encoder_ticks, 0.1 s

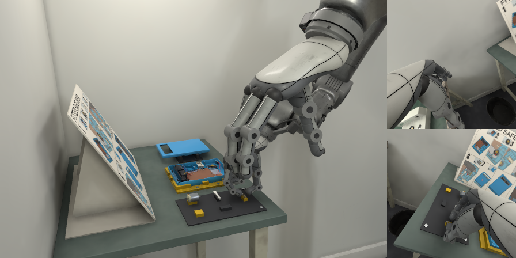R joints 2 32 -33 109 2 -62 61, 536 -256 19, 4 18 -98, 97 -24 0, 1, tips 18 38 123, 19 64 124, 7 47 80, -11 44 71. L joints 69 38 -62 92 -136 79 -114, 673 49 252, 0 0 -100, -100 0 0, 104, tips 9 10 133, 25 -112 135, 6 -113 135, -11 -113 131. Torso joints 856. Base. Camera 924 383 410, -36 -89 -29, -92 39 -4
2066,2407,1678,3283,2068,1344,2745,1,18,38,123,19,64,124,7,47,80,-11,44,71,2828,2480,1348,3098,496,2945,756,104,9,10,133,25,-112,135,6,-113,135,-11,-113,131,856,0,0,2048

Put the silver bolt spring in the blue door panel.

2065,2406,1678,3280,2066,1349,2745,1,18,38,123,19,63,124,6,47,80,-11,44,71,2828,2480,1348,3098,496,2945,756,104,9,10,133,25,-112,135,6,-113,135,-11,-113,131,856,0,0,2048
